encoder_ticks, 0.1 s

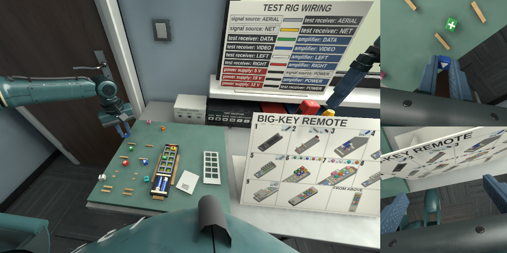R joints 125 63 -93 106 -66 112 -133, 379 -307 346, 1 1 -100, 0 -100 -1, 110. L joints 104 56 -118 95 96 -73 -107, 478 324 84, 0 0 -100, -59 80 0, 17. Torso joints 325. Base. Camera 111 10 498, 72 9 -68, 12 -99 0
3474,2769,994,3253,1303,3326,538,110,3232,2688,705,3132,3144,1214,827,17,325,0,0,2048

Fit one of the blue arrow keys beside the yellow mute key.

3474,2769,994,3253,1303,3326,537,110,3244,2658,729,3182,3151,1188,825,11,325,0,0,2048
